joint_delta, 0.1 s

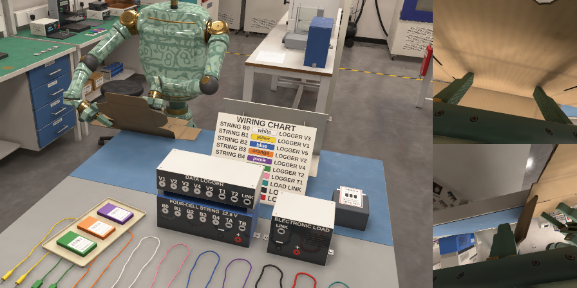R joints 52 31 -55 58 141 -81 -69, 534 -130 43, -3 87 -49, -100 -3 1, 0. L joints 61 11 -105 110 50 -119 146, 392 -2 18, 66 1 -75, -1 100 0, 109. Torso joints 350. Base. Camera 2103 803 893, -86 -23 -46, -28 96 5

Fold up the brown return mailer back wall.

R482553490567473533517500 L522513535485585575429499 B500500500
